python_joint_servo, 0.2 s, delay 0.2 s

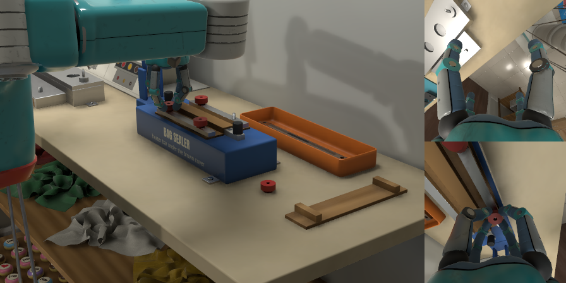R joints 85 27 -69 85 -94 92 147, 464 -35 90, -1 1 -100, -30 95 1, 20, tips 0 -16 123, 16 0 123, 0 17 123, -17 0 123. L joints 72 91 -52 130 -73 93 -32, 339 336 190, 0 0 -100, 0 -100 0, 126, tips 0 73 123, 73 0 123, 0 -73 123, -73 0 123. Torso joints 387. Camera -275 -1090 495, 58 73 -35, 78 -63 -2
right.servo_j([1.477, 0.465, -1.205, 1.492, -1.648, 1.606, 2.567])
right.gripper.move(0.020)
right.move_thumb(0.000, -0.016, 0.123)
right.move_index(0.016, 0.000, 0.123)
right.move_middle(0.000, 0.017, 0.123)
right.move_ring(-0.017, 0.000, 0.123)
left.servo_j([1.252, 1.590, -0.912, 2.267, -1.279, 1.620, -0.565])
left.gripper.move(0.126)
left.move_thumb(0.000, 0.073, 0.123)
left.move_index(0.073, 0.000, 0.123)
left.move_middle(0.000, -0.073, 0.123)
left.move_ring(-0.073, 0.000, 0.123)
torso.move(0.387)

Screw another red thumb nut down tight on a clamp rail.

right.servo_j([1.477, 0.464, -1.206, 1.495, -1.651, 1.606, 2.668])
right.gripper.move(0.023)
right.move_thumb(0.000, -0.018, 0.123)
right.move_index(0.019, 0.000, 0.123)
right.move_middle(0.000, 0.020, 0.123)
right.move_ring(-0.020, 0.000, 0.123)
